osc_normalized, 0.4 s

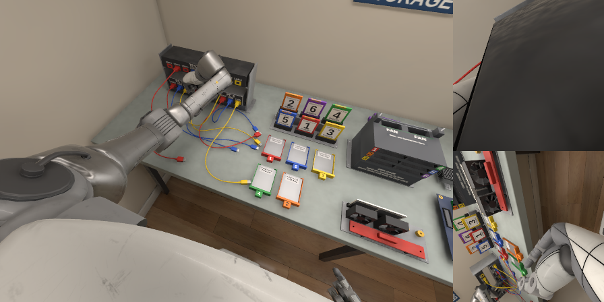R 230 -224 89, 62 71 32, 49 -4 -87, 9, tips 16 33 135, 16 68 135, 7 47 80, -11 44 71. L 764 447 52, 17 3 -99, 3 -100 -2, 4, tips 16 -37 134, 17 -66 135, 7 -48 67, -11 -46 60. Base. Head 22 55. Camera 119 27 636, 53 22 -82, 38 -93 0

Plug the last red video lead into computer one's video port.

[-0.001, 0.002, 0.001, 0.000, 0.000, 0.000, 0.83, 0.000, 0.000, 0.000, 0.000, 0.000, 0.000, 0.000, 0.000, 0.000, 0.000, 0.000, 0.000, -0.034, 0.002, 0.001, 0.004, 0.001, -0.009, 1.00, 0.000, 0.000, 0.000, 0.000, 0.000, 0.000, 0.000, 0.000, 0.000, 0.000, 0.000, 0.000, 0.000, 0.000, 0.000, 0.000, 0.000]
